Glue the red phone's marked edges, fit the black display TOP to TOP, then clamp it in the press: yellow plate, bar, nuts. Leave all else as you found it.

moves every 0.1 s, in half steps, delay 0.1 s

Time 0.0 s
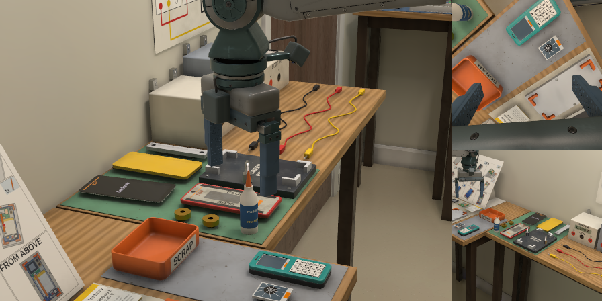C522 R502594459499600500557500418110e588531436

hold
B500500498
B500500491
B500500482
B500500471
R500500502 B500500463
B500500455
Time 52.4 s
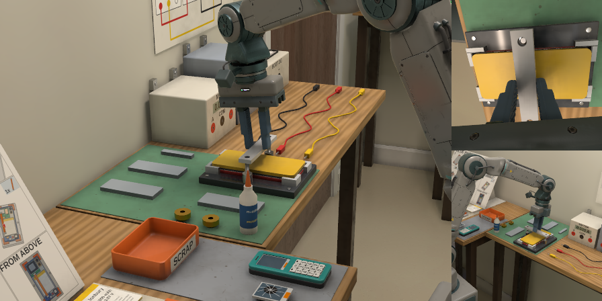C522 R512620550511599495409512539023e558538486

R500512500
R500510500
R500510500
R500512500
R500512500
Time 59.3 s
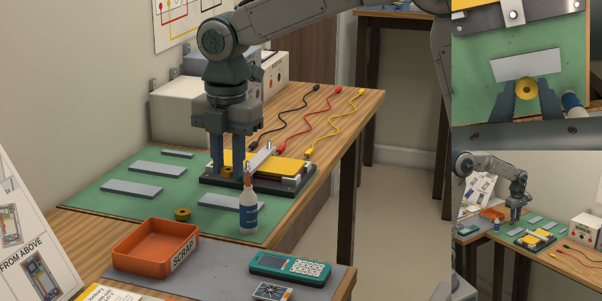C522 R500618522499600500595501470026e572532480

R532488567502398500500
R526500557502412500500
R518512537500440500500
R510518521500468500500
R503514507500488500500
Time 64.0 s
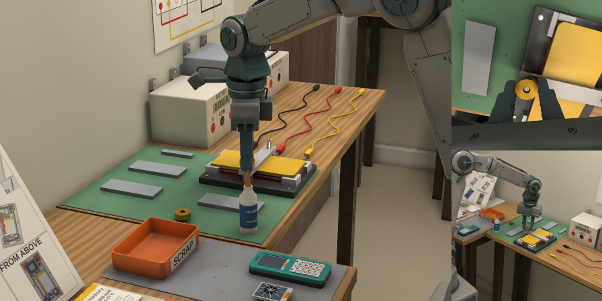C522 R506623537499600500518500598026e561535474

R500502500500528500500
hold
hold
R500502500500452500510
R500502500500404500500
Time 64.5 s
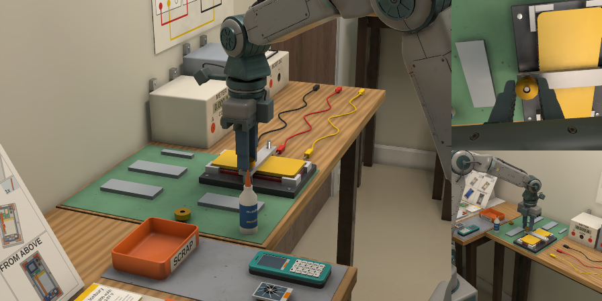C522 R506623537499600500537500593026e560535473

R500502500500380500500
R500500500500378500500
R500498500500380500500
R500498500500380500500
R500500500500380500500
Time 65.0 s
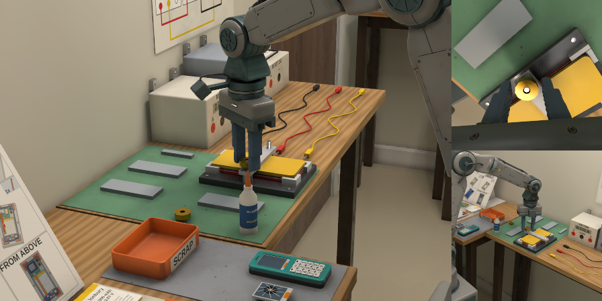C522 R506623537499600500430499571036e563534477

R500500500500382500500
R500500500500382500500
R500500500500380500500
R500500500500380500500
R500500500500380500500
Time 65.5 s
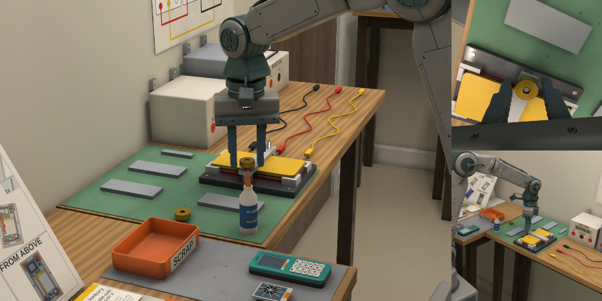C522 R506623537499600500402500482036e565534479

R500500500500380500500
R500500500500380500500
R500500502500382500500
R500500500500382500500
R500500500500380500500
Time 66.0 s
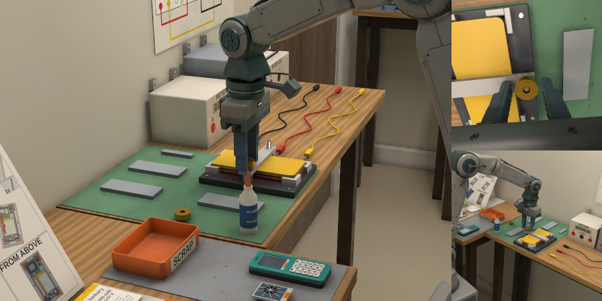C522 R506623537499600500478500402036e568534481

R500500500500380500500
R500500500500380500500
R500500500500380500500
R502500500500380500500
R502500500500382500500
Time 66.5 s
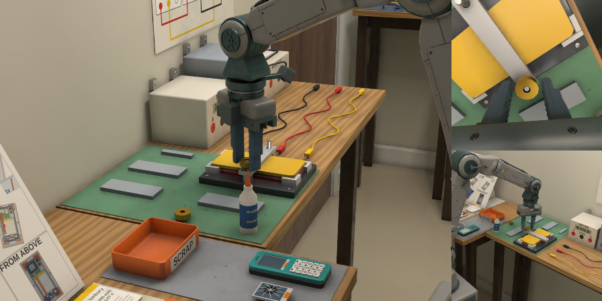C522 R506623537499600500569501427036e569534483

R500500500500382500500
R500500500500380500500
R500500500500380500500
R500500500500388500500
R500500500500428500500
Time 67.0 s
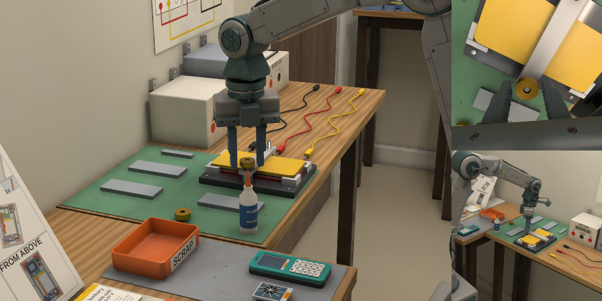C522 R506623537500600500597500525036e571534485

hold
R500500500500496500500
hold
R500500500500508500481
R500500500500548502500
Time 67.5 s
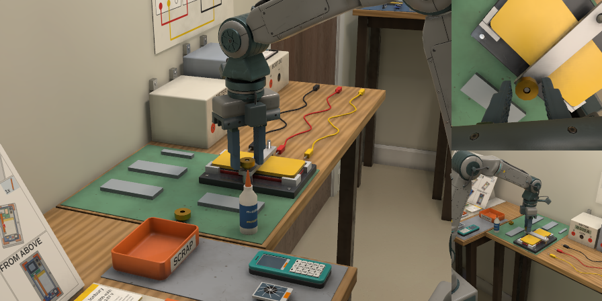C522 R506623537500600500589500545036e571534486

R500500500500592502500
R500500500500614500500
R500500500500618498500e489500487
R500500500500620500492
R500500500500620500500
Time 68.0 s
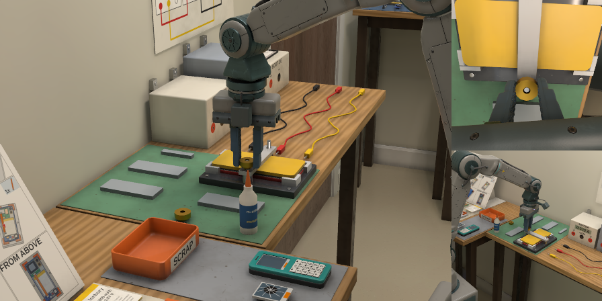C522 R506623537499600500588501452025e569534483

R500500500500620500500
R500500500500620500500
R498500500500620500500
R498500500500620500500
R498500500500620500500
